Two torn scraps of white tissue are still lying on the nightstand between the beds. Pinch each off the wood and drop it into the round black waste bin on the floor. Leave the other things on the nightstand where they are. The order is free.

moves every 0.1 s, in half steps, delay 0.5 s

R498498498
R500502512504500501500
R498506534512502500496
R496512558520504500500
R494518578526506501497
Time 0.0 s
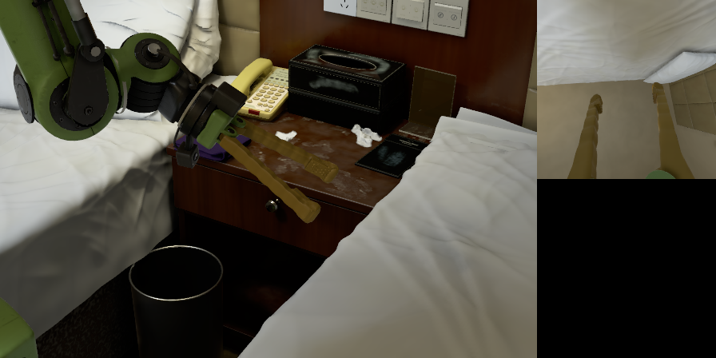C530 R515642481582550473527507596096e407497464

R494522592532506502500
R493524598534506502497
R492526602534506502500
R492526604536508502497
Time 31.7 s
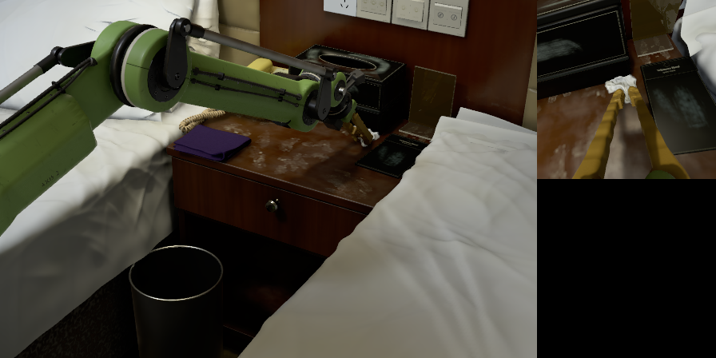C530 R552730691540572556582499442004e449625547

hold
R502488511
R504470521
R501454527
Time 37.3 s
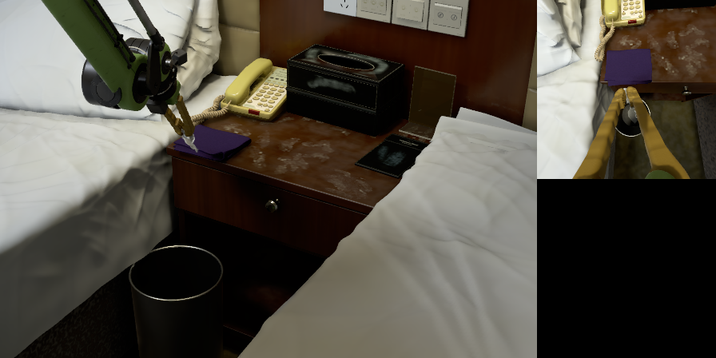C530 R454712661520581555594499467001e407564529

R500604500
R500604500
R500594498
R500580498
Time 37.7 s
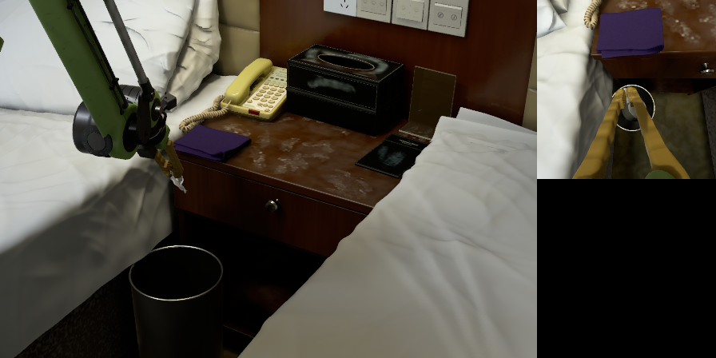C530 R448734656518582554595500468001e409574538

R498560500
R498538500
R500516498
R500504500
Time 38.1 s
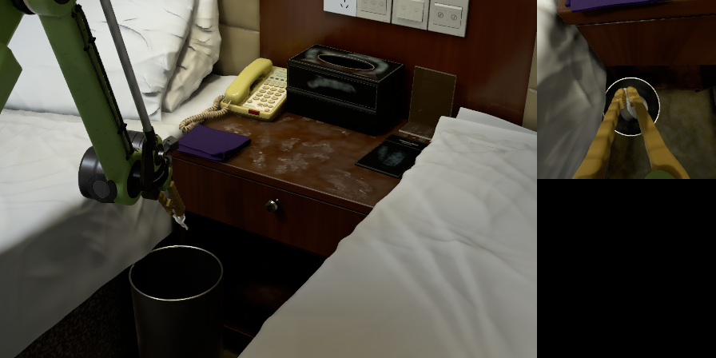C530 R448757656518582554595500468001e413591549

hold
hold
R500496500500498500537
hold
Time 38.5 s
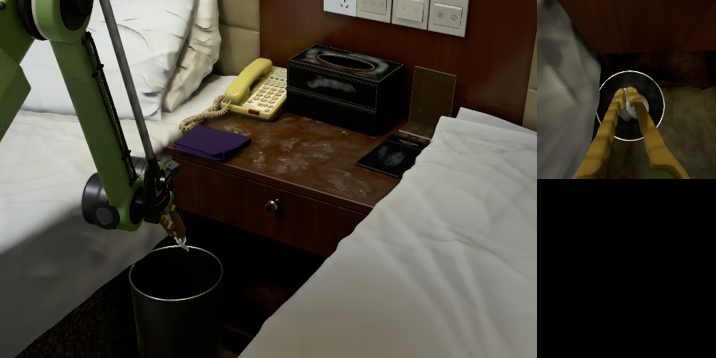C530 R448770656518583553595500468001e414602555

R500498498500500500500
hold
hold
hold
hold
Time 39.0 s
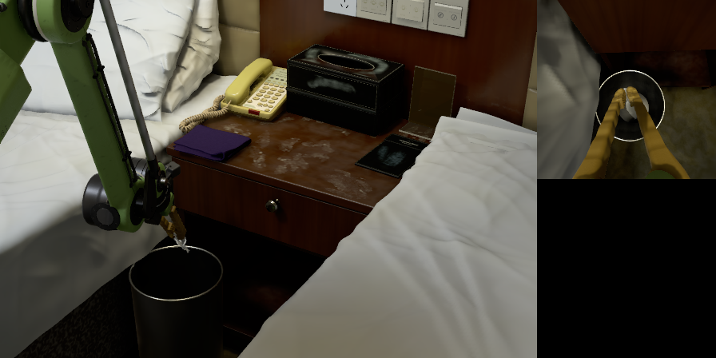C530 R448770656518583553595500469001e415603556

hold
hold
hold
hold
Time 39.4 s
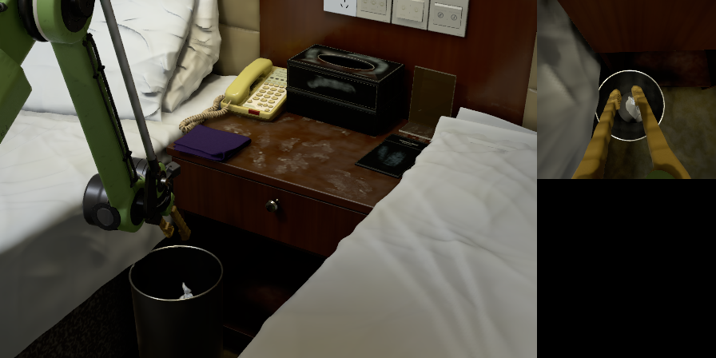C530 R448770656517583553595500469026e415603555

R498474498500500500506
R497448495500500500517
R494422491
R494408491500500500527
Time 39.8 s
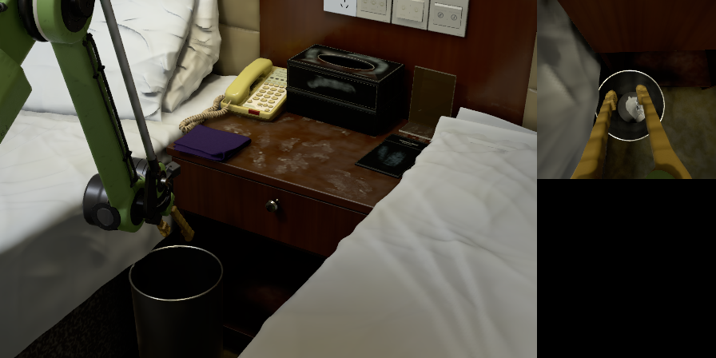C530 R448770656517583553595500469039e415603555

R494394489
R494392489500500500523
R492388488
R492390488500498498516
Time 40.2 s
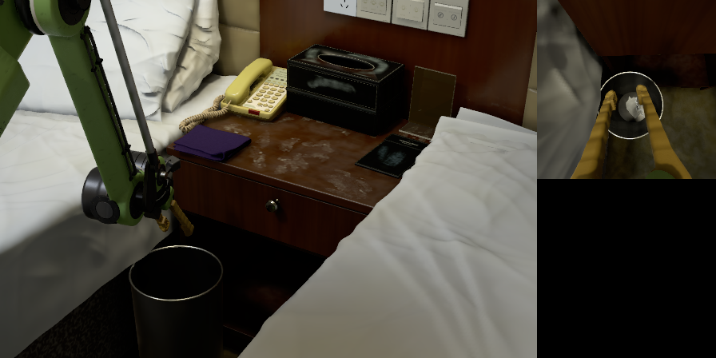C530 R448764655517583553595500469042e414598553

R494398489
R494404491502500500511
R495426493
R497448495
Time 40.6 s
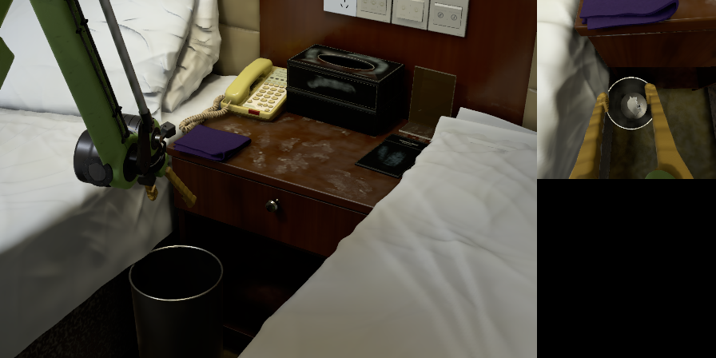C530 R447743653517583552595500469075e410581543

R498472498
hold
hold
hold
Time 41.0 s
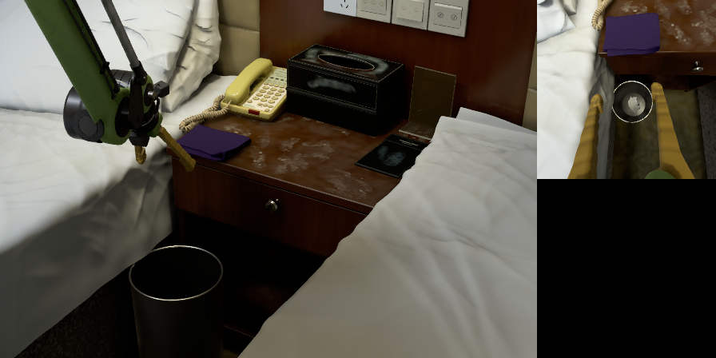C530 R445721651517584552595500469096e406565530

hold
hold
hold
hold
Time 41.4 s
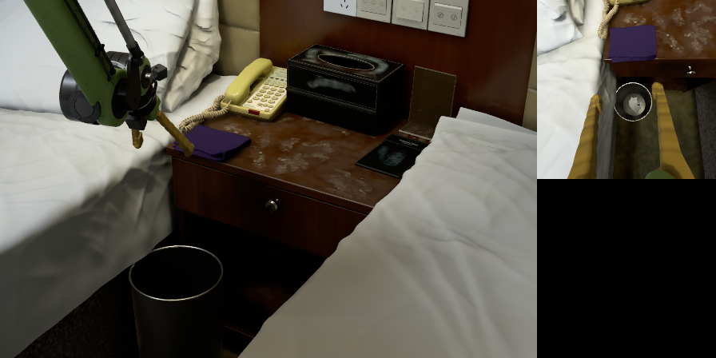C530 R445714650517583553595500469096e404560525

hold
hold
hold
hold
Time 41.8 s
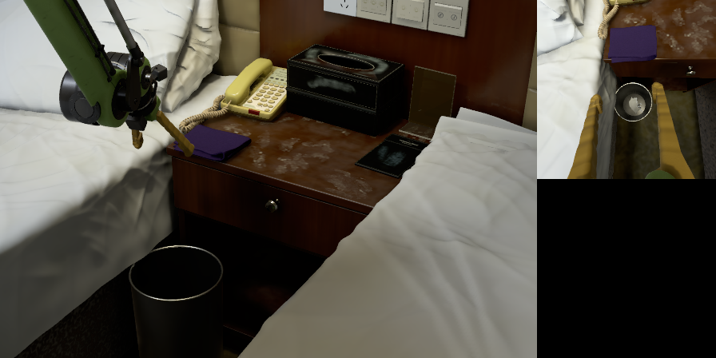C530 R445714650517583553595500469096e404560526

hold
hold
hold
hold
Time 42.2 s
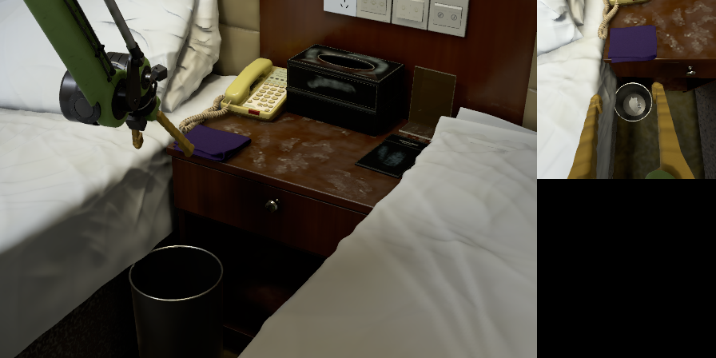C530 R445714650517583553595500469096e404560526

done
